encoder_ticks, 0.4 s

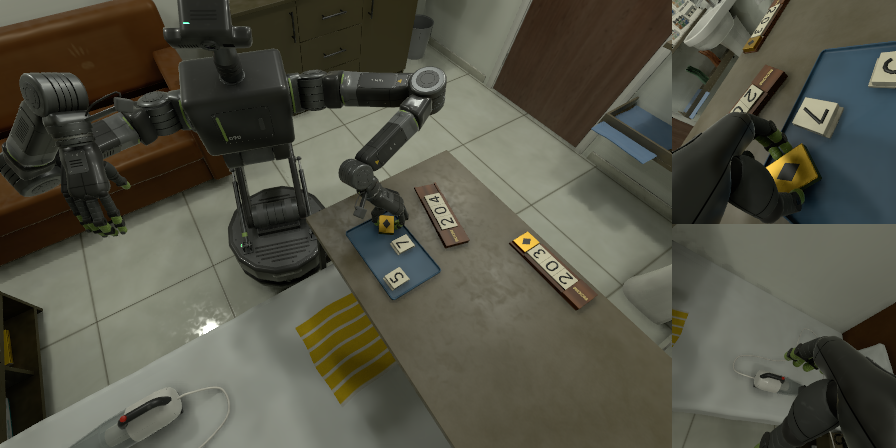R joints 111 54 -46 115 -96 115 -126, 437 -253 308, 0 0 -100, 100 0 0, 96, tips 15 -12 123, 21 106 124, 4 106 125, -13 107 122, -28 104 102. L joints 125 62 -124 125 64 -98 133, 439 359 22, 0 0 -100, -33 -94 0, 42, tips 15 -18 124, 24 -75 125, 7 -75 125, -10 -40 64, -21 -39 58. Torso joints 160. Base. Camera 918 94 849, -52 12 -84, 23 97 -1
3311,2660,1522,3361,955,3361,616,96,15,-12,123,21,106,124,4,106,125,-13,107,122,-28,104,102,3473,2753,633,3472,2776,932,3557,42,15,-18,124,24,-75,125,7,-75,125,-10,-40,64,-21,-39,58,160,0,0,2048

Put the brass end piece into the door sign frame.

3312,2660,1522,3362,956,3362,617,96,15,-12,123,21,106,124,4,106,125,-13,107,122,-28,104,102,3548,2816,622,3508,2774,927,3455,27,16,-31,122,24,-68,124,6,-69,123,-10,-40,60,-20,-40,55,160,0,0,2048
